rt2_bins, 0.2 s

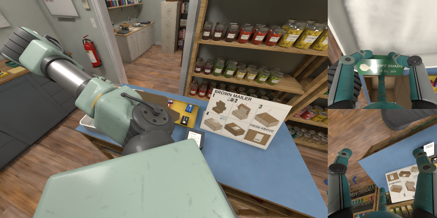R 451 -32 424, 0 0 -100, 0 100 0, 142, tips 0 -82 147, 71 41 147, -71 41 147. L -136 626 126, 0 0 -100, 9 100 0, 58, tips 0 24 146, 29 -18 147, -44 -29 148. Base. Head 75 47. Camera 43 79 699, 18 66 -73, 96 -27 0

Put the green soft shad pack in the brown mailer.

0 128 128 128 128 128 128 0 128 128 128 128 128 128 128 128 128 158 105 125 128 128 129 177 128 128 128 128 128 128 128 128 128 128 128 128 128 128
